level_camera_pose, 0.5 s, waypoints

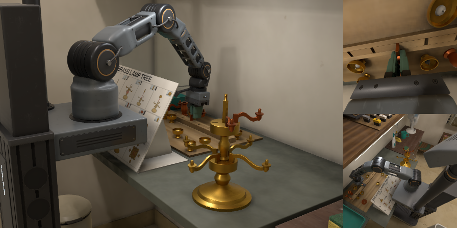R 104 483 1663, -6 100 -3, -55 -1 84, 6. Base. Camera 533, 0 28 96, 100 -1 0
R526621666494600497445499584006 B500500500

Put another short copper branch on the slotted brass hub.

R515597640498600497416500555000
